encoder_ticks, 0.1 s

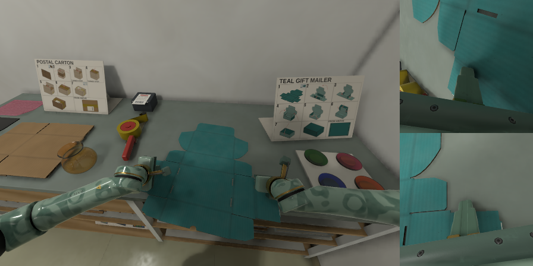R joints 69 51 -103 120 34 -81 118, 472 -211 856, 67 -1 -74, -2 -100 -1, 0. L joints 29 47 -55 120 32 -81 -4, 479 216 858, 68 -3 -73, -73 2 -68, 0. Torso joints 348. Base. Head 5 43. Camera 144 7 1390, 72 6 -69, 9 -100 0
2830,2625,876,3416,2435,1130,3393,0,2383,2585,1427,3409,2407,1125,1999,0,348,0,0,2048,2106,2541

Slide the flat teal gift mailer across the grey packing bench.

2837,2647,878,3434,2436,1168,3373,0,2378,2573,1437,3448,2462,1034,2034,25,348,0,0,2048,2106,2541
